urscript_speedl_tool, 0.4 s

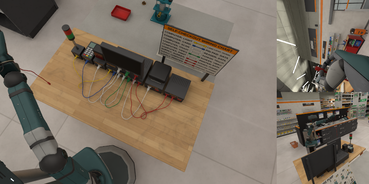R -612 502 443, -77 -58 26, 32 0 95, 0, tips 19 35 107, 19 56 108, 7 45 62. Base. Camera 2088, 0 94 35, 100 0 0

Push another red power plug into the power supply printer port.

speedl(in_tool([0.000, 0.000, 0.000, 0.00, 0.00, 0.00]), a=5)
rq_move(255)
set_thumb([0.000, 0.000, 0.000])
set_index([0.000, 0.000, 0.000])
set_middle([0.000, 0.000, 0.000])
set_base([0.000, 0.000, 0.000])
